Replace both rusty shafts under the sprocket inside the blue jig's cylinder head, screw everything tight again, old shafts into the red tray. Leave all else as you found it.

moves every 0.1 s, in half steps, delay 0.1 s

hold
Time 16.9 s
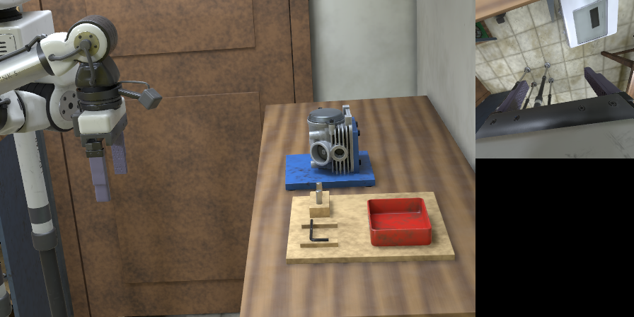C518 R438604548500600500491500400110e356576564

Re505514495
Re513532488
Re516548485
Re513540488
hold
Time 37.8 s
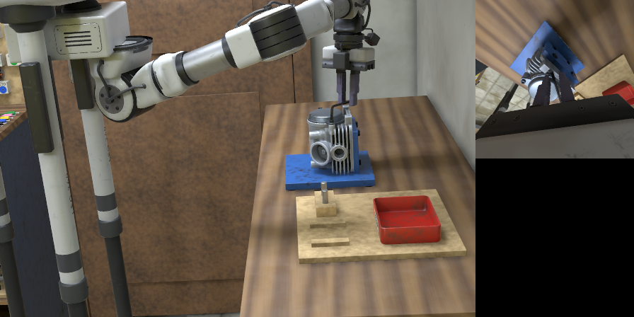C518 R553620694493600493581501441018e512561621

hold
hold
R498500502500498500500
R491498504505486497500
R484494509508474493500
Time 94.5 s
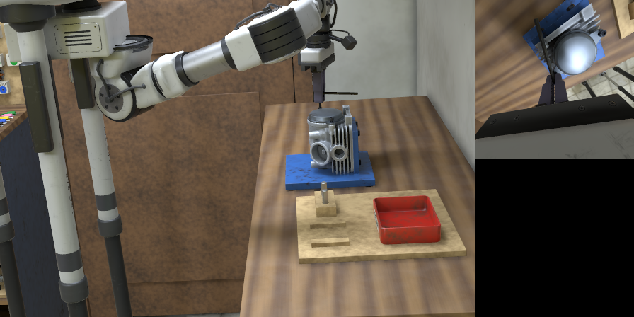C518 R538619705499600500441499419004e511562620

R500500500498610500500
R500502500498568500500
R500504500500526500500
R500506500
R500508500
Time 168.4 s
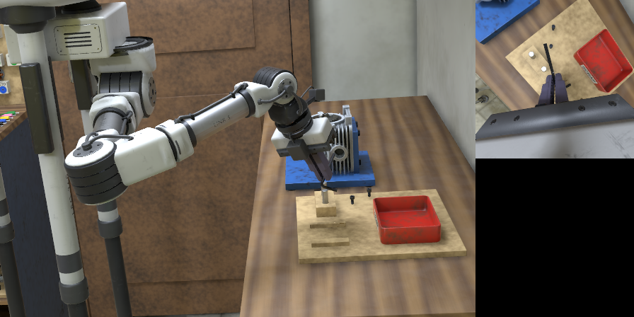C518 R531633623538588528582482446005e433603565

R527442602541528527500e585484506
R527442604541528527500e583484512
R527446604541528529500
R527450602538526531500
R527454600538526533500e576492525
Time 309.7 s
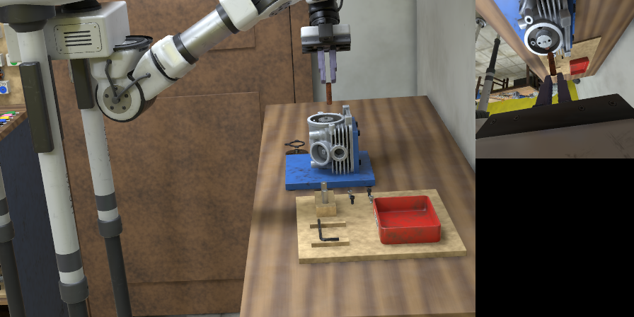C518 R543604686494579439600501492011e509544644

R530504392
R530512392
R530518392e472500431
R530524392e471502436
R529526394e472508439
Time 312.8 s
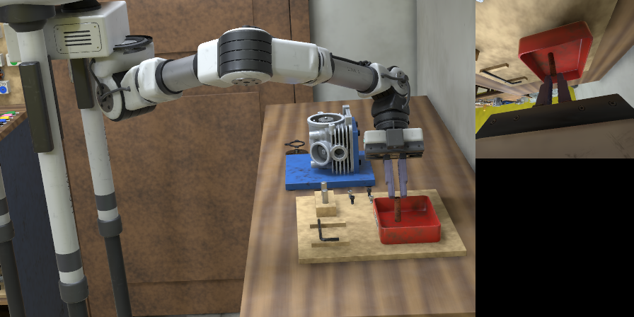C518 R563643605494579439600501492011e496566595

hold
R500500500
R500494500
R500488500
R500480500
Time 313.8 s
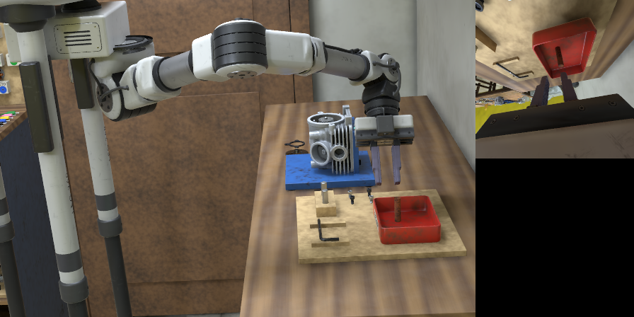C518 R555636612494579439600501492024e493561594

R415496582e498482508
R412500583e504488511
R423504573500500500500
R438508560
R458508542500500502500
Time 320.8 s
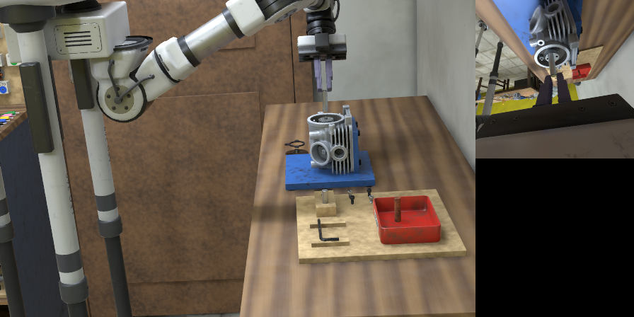C518 R540611696494579439600501492011e512548649

R498520500
R500520498
R502518500
R500514500
R500510500
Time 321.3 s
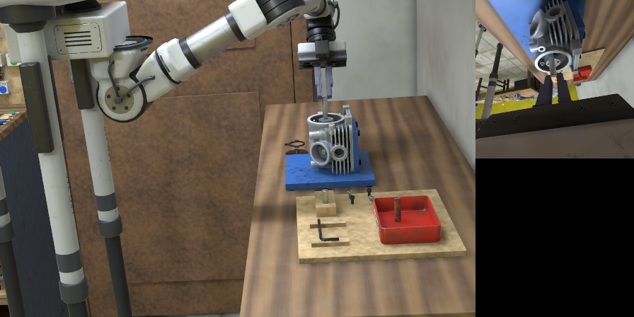C518 R540616696494579439600501492011e514551649

hold
R500502500
hold
hold
R500500500
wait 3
R500502500
hold
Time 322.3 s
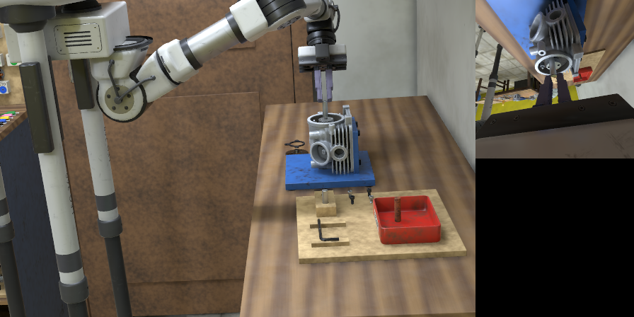C518 R540617696494579439600501492011e514551649

R500502500
R500502500
R500504500
R500504500
R500504500
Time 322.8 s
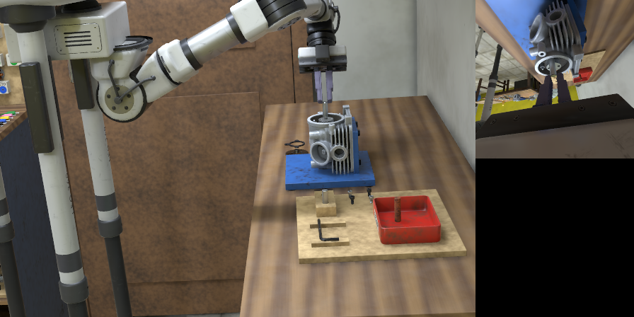C518 R540618696494579439600501492011e514552649

hold
R500502500
hold
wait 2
R500504500
R500508500
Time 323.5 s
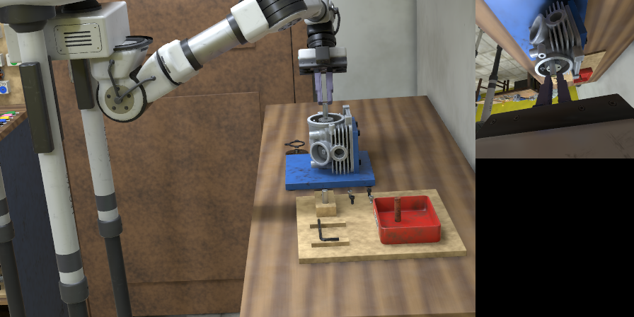C518 R540618696494579439600501492011e515552649

R500514500
R500518500e501502504
R500520500
R500518500
R500518500
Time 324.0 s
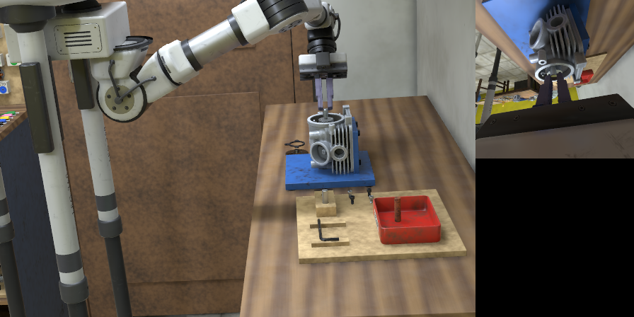C518 R540623695494579439600501492011e515554650

R500518500
R500514500
R500510500
R500506500
R500504500
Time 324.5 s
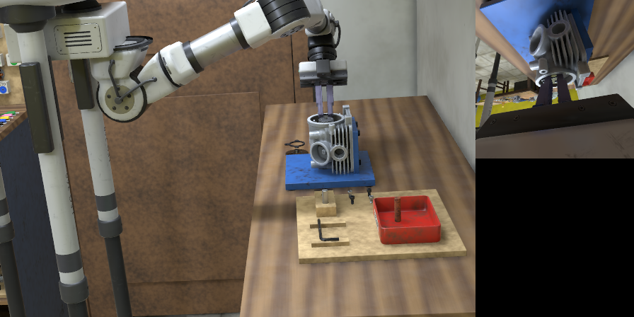C518 R540626695494579439600501492011e516556650

hold
hold
R500502500500500500504
R500500500
hold
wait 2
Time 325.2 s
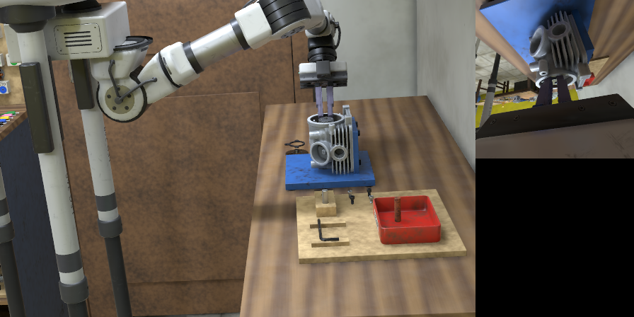C518 R540627695494579439600501492015e516556650

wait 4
R500496500
R500492500
R500484500
R500482500
R500488500
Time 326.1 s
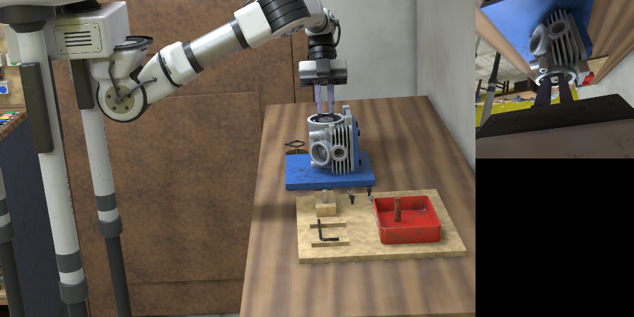C518 R540625696494579439600501492015e516555650

hold
R500498498
hold
R500500500
hold
R500498500503508495500
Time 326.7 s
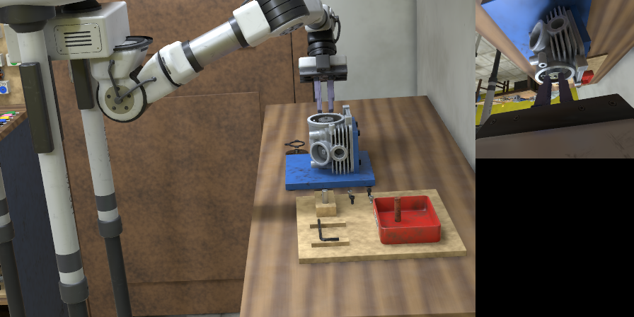C518 R540623695494579439600501492015e516555650

R500490500507518487500e492482490
R500484500513532476500e485472476
R500484498521546468500e482474459
R499486496526556465500e488496440
R499488494526562465500e497522428
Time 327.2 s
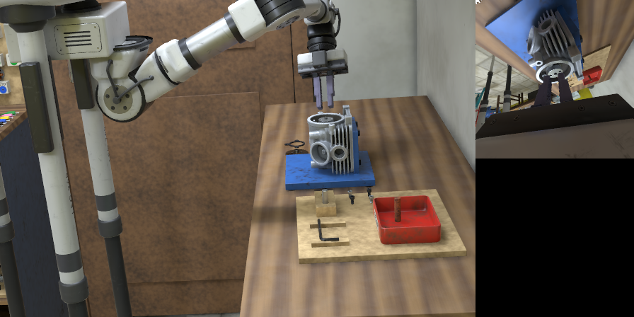C518 R540620695495587450592484464015e512550641

R500490492527568469500e493520427
R500492492529570471500e491524427
R500494492530572476500e487522428
R500496490529572480500e485526429
R500498490528572484500e484534431
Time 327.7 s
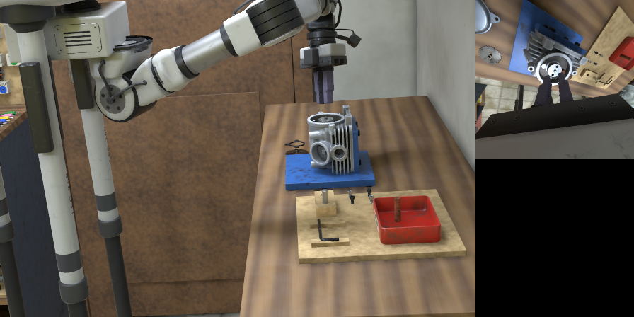C518 R540618693497597478545481413015e510557621

R500500492529574488500e478528432
R498500489530576492500e471514436
R498500489531574497500e467510437
R500500492531574501500e464512439
R500502492532574505500e463516443
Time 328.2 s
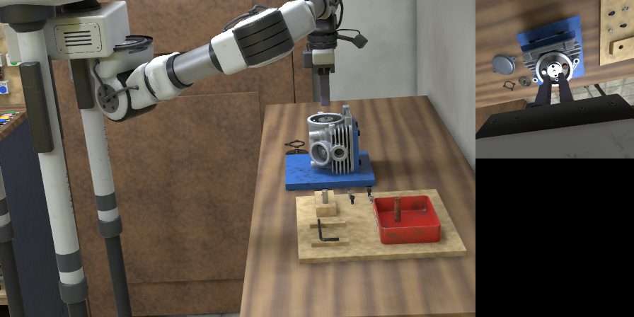C518 R540617691500600507476506403015e502562604

R498504491532572511500e461520442
R500504490532572515500
R500506490531572517500
R500508492532570521500
R499510494533568526500e461530455
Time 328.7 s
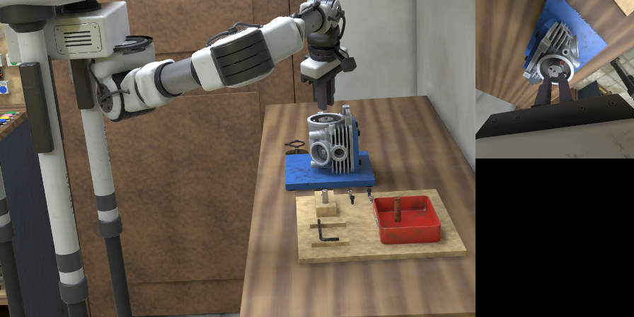C518 R540619688503594535420523445015e492568589

R499512494532566530500e460526459
R499512494531558529500e461516465
R498514498525546526500e469514473
R500514498518532520500e481512484
R500510500513520515500e488512489
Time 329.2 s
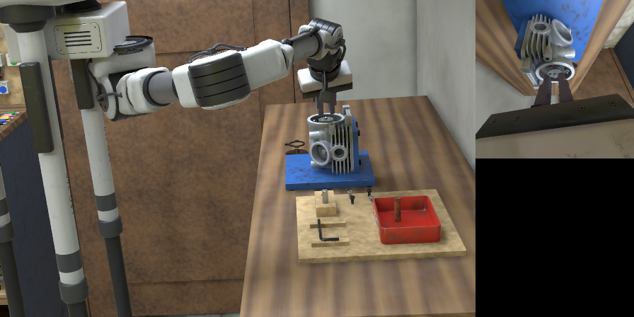C518 R539622687506582557400507499015e483573581

R500508500508512510500
R500504500505508505500
hold
hold
R500500500500500500500
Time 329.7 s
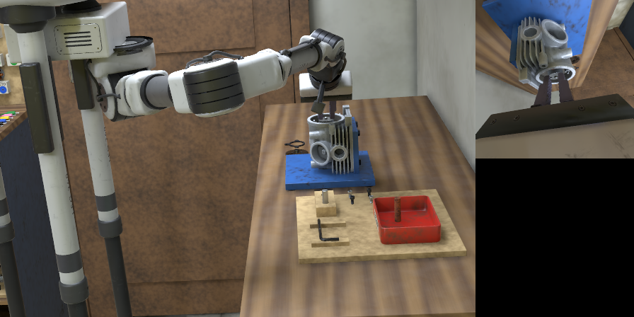C518 R540623687506579561400501509015e482575580

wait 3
R500506500
R500512500
R500512502
R500512500
R500510500
R500508500
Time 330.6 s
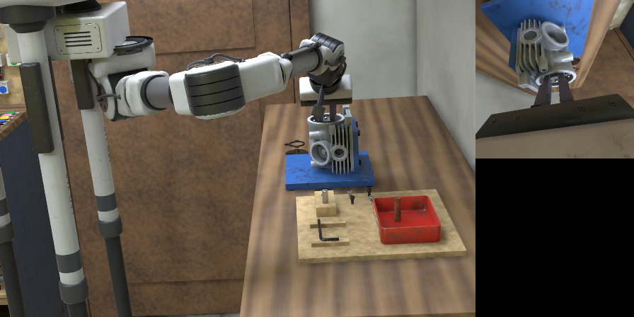C518 R540626687506579561400501509015e482576580

hold
R500504500
hold
hold
R500504500
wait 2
R500504500500500500497
hold
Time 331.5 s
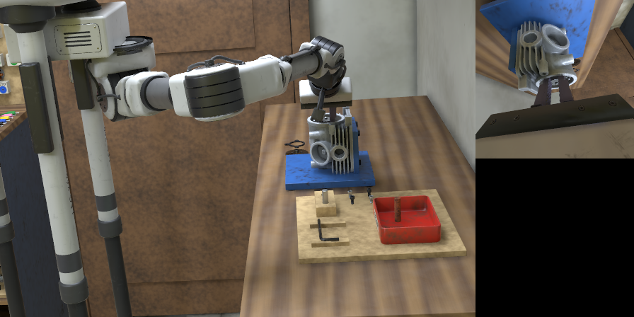C518 R539627687506579561400501508015e482577580

R500504500500500502496
hold
R500504500500500500497
hold
hold
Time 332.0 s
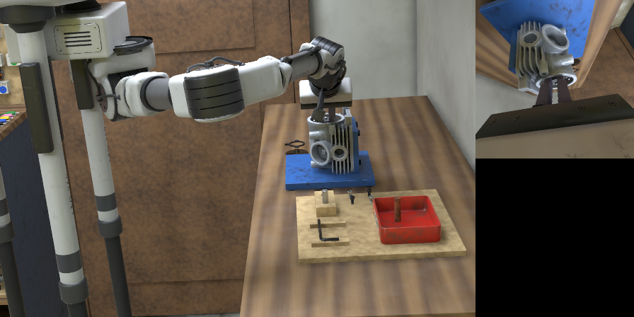C518 R539627687506578562400501508011e482577580

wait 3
R500500500
R500498500
R500494500
R500488500
R500484500
R500478500
R500472500
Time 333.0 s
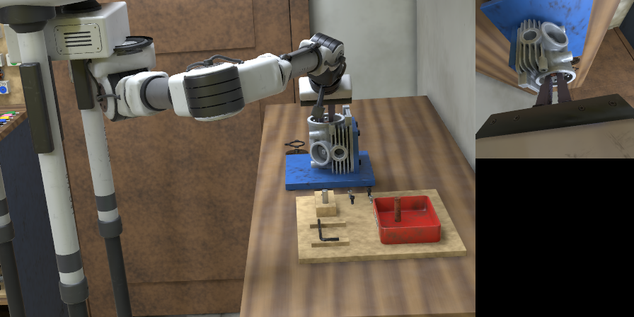C518 R539624687506578562400501508011e481576580

R500464500
R500460500e497476503
R500456500
R500454500
R500454498
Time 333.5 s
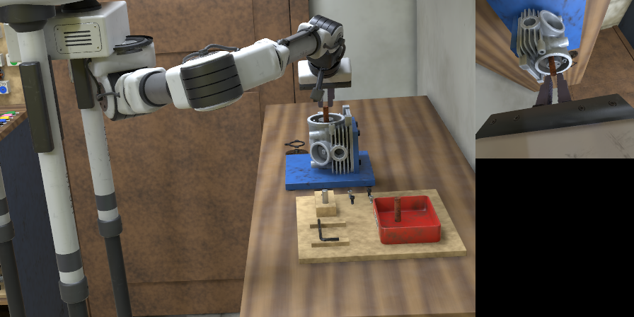C518 R539614687506579562400501508011e481570580

R503458486
R507464469
R517476438
R523490413e466518476
R528502400e461524473
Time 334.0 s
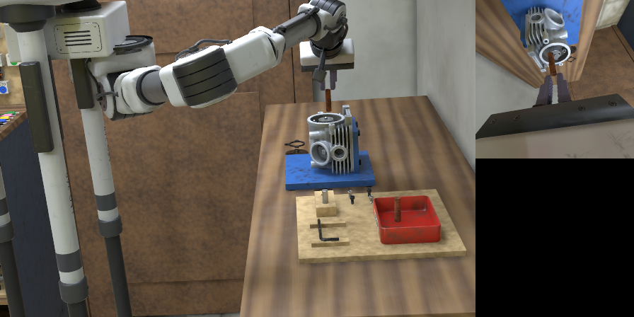C518 R541605680506579562400501509011e477570579

R529514394e464528476
R527522393
R527526395
R529530396
R528532398e486524491
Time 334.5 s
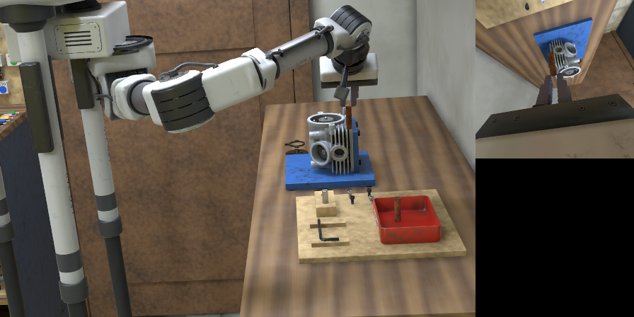C518 R548608651506578562400501508011e468579572

R526534397e489518494
R526534397e497518497
R526538397
R528538400
R527542404
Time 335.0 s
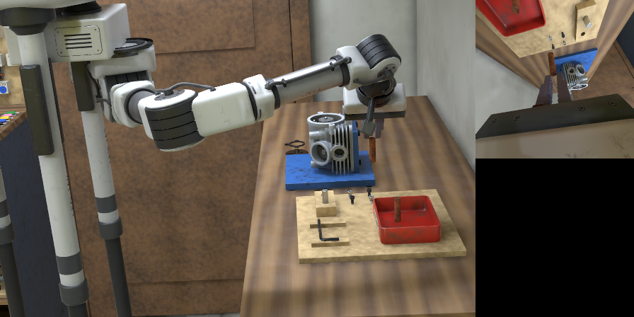C518 R556619620506578562400501508011e466587570

R524544407e516516503
R521542423
R517536440
R510530461
R507520477
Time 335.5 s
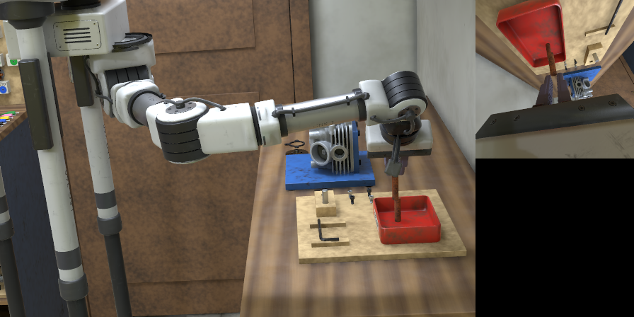C518 R561628600506578562400501508011e469591572

R505514489
R503508495
hold
hold
hold
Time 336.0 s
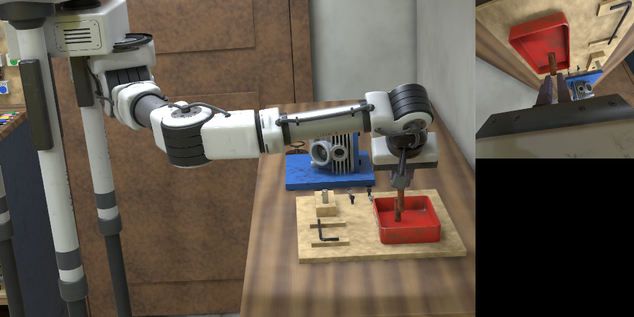C518 R562632597506579561400501508011e470593572

hold
R500520502
R499540504
R499546504
R499538504
R500526502
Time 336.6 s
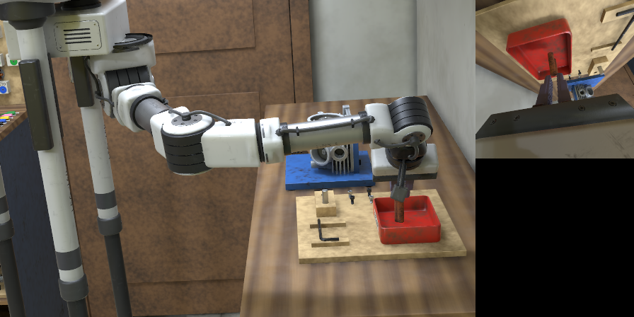C518 R562640597506579561400501508011e470598572

R500518500
hold
hold
R500502500500498500513
hold
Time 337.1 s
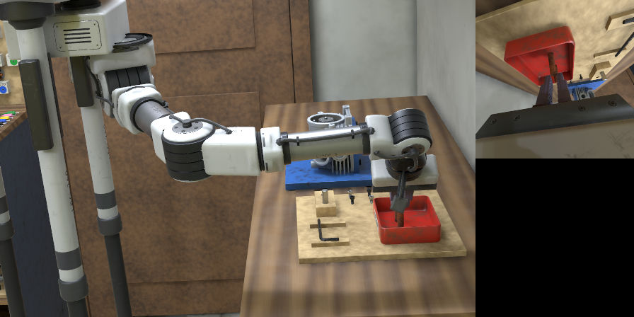C518 R562643597506579562400501508011e470599572

R500500500
hold
hold
hold
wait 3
R500496500
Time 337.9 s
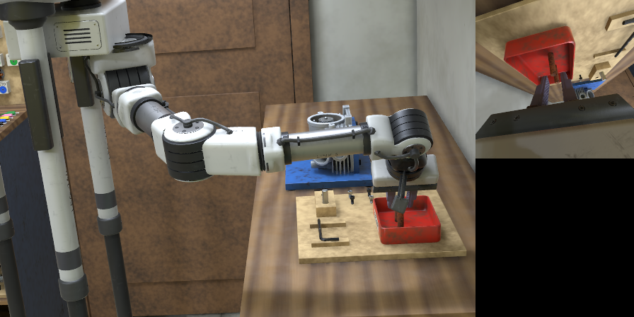C518 R562643597506579562400501508024e470599573

R500490500
R500480500
R497474503e495480497
R482476517
R464480533
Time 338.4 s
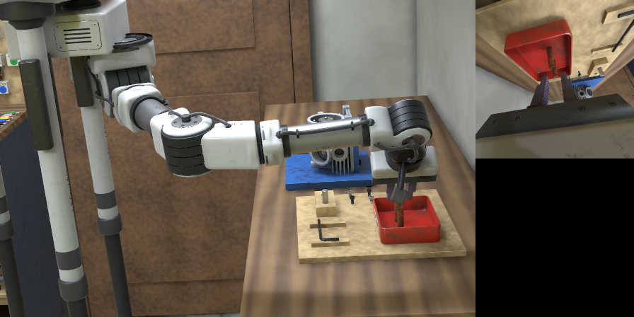C518 R562638598506579561400501508024e470597572

R443486555
R427492572e431498477
R414496584500500502500e423502479
R412500585e430508485
R424504576500500500500e443508490
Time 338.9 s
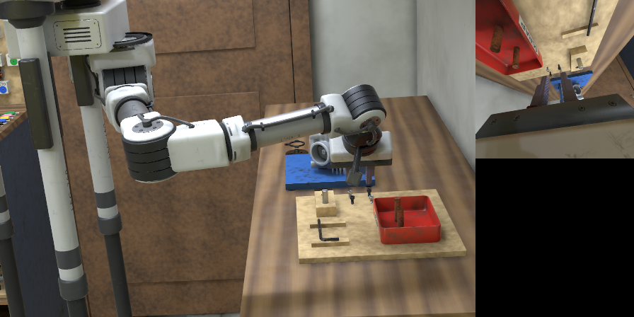C518 R541636619505579561400501508024e451597566

R440508559e457506493
R459508540e472506496
R474506525e484506499
R484506515e494506501
R492508507e494500499
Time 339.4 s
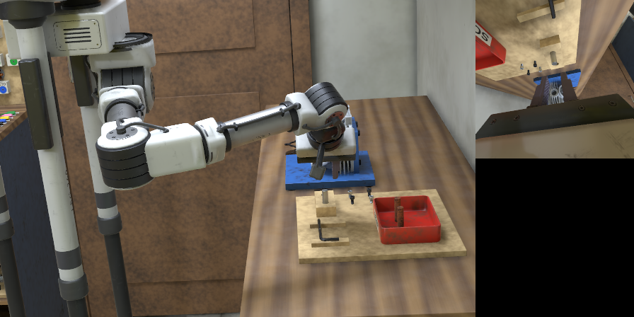C518 R531637629506579561400501508024e443598565

R497506503e498500500
hold
hold
hold
hold
R500514500
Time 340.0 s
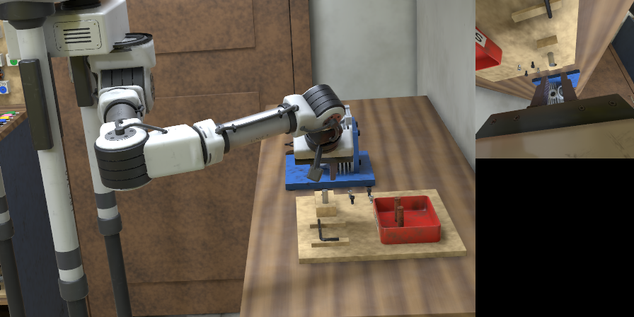C518 R530638629505579561400501508024e443598565

R500528500
R502528500
R500520500
R500512500
hold
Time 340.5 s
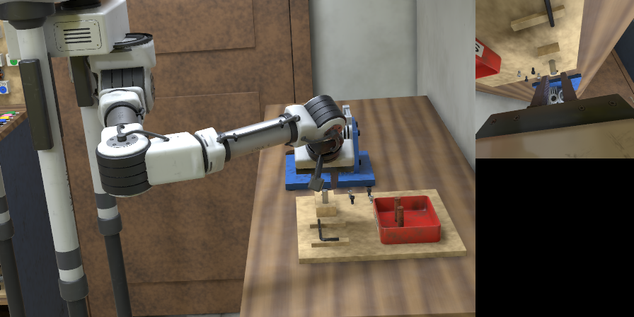C518 R530644629505579561400501508024e443601565

hold
hold
R500498500502500500497
hold
R500500500500500500500
hold
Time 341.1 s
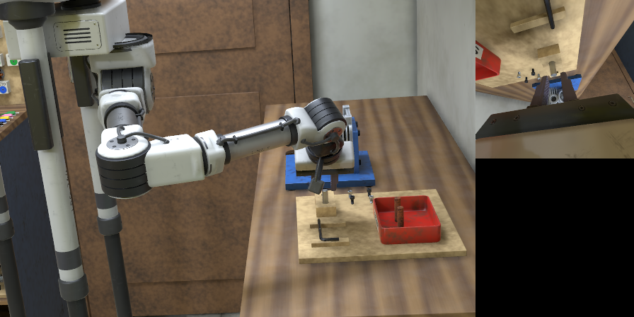C518 R531644629505578562400500508024e443602565

R500500500500500500497
R500500500
R500500500500500500497
hold
R500500500500500500497
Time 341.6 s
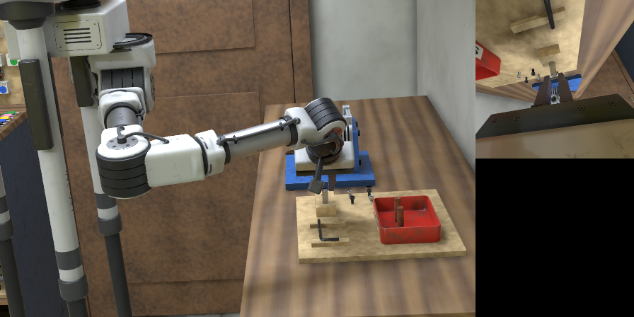C518 R531644629505579562400500508015e443602565

hold
R500500500500500500497
hold
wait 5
R500498500
R500494500
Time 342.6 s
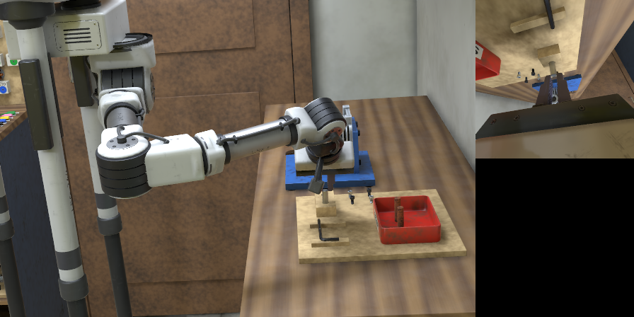C518 R531644629505579562400500508011e443601565

R500488500
R500484500
R500478500
R500470500
R500464502
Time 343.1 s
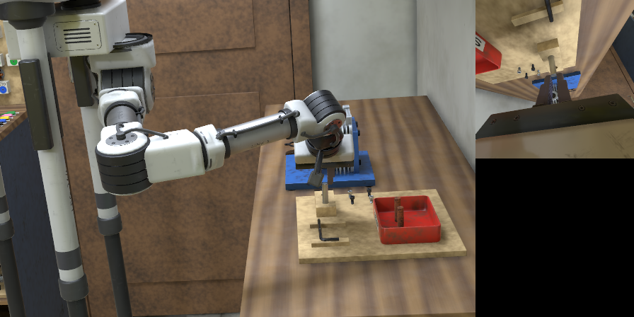C518 R531639630505579562400501508011e443599565

R500462508e508476500
R504458521e511468498
R507448542e524466501
R509440563
R510438578
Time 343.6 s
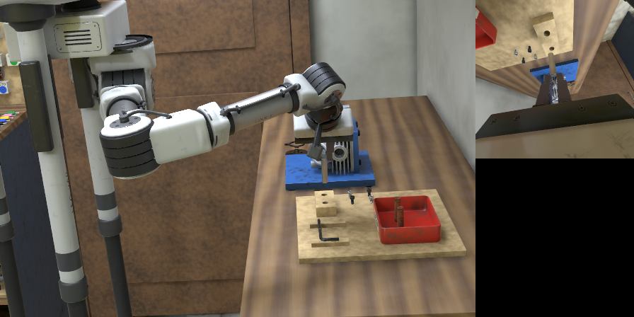C518 R532625638505579562400500508011e448591565

R512442586
R513444591e560454517
R513448591
R513452593
R512458595
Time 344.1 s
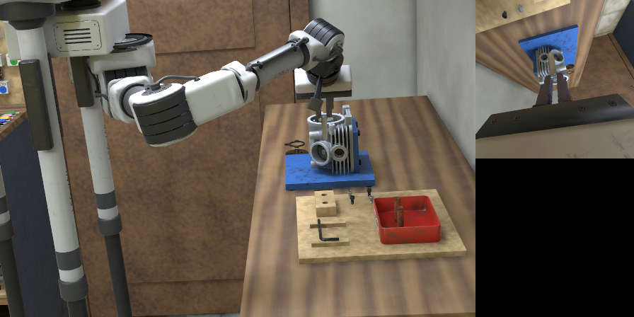C518 R535612660505579561400500508011e461582569

R514466597e566460535
R513478593e563462538
R510494576e552476534
R509510555
R505518532
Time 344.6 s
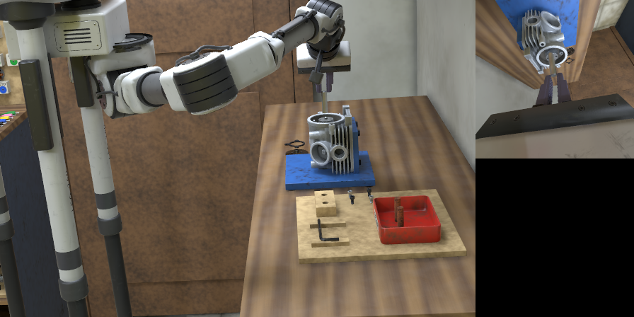C518 R539606683505579561400500508011e478572578

R503518515
R501514506
R500510502
hold
hold
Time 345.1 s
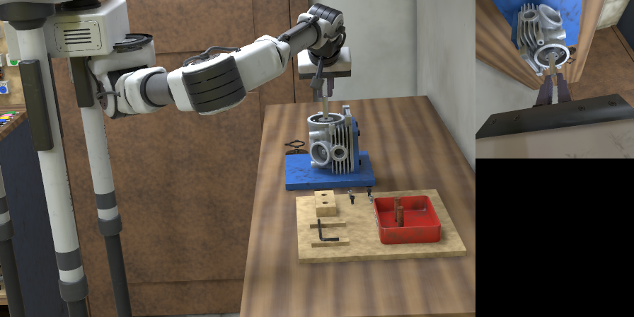C518 R539610687505579562400500508011e482573580

R500500500
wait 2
R502506500
R502514500
R500520500
R500522500
R500518500
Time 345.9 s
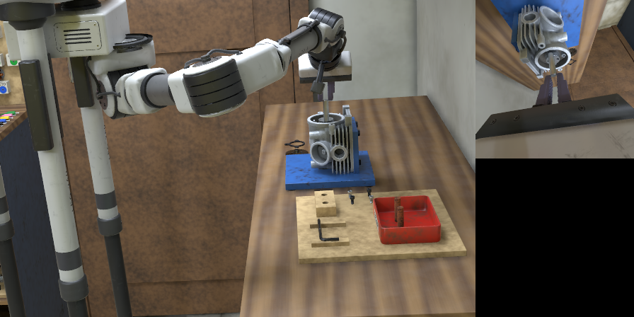C518 R540613687505579562400500508011e482575580

R500514500
R500510500
R500506500
hold
hold
